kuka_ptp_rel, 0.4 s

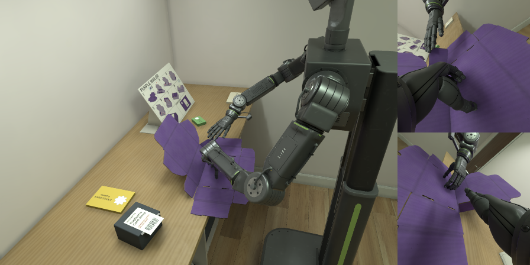R joints 33 54 -67 93 110 -24 -72, 467 -163 847, 21 25 -95, 35 89 31, 25, tips 47 87 63, 22 121 81, 4 129 86, -14 122 82, -34 103 71. L joints 24 26 -49 91 57 -58 -39, 438 40 815, 0 0 -100, -25 97 0, 58, tips 12 -4 105, 18 -74 105, 4 -74 105, -10 -76 102, -23 -77 91. Torso joints 815. Base. Camera 145 979 1629, 31 -79 -53, -94 -32 -7

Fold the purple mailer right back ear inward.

R: PTP_REL {A1 -2.75, A2 1.43, A3 0.28, A4 2.22, A5 0.03, A6 1.81, A7 -1.10}
R: GRIP(25.6)
R: SET_middle({middle_x 0.0, middle_y 0.1, middle_z -1.1})
L: PTP_REL {A1 0.10, A2 -0.09, A3 0.00, A4 -0.26, A5 0.13, A6 -0.01, A7 -0.14}
L: GRIP(57.8)
